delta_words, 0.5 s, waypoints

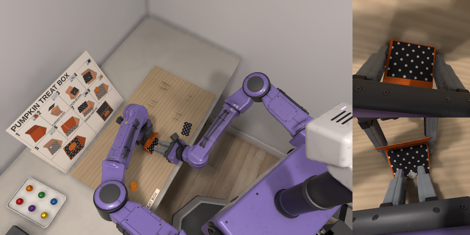R 6 1032 394, -71 58 40, 49 0 87, 24. L -56 1043 427, 15 99 -8, 48 0 88, 79. Base. Camera 1074, 7 88 46, 100 -8 0

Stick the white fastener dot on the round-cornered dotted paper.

R left 13 down 13 away 8 tipaway 0 L left 1 away 1 close 9 B500500500
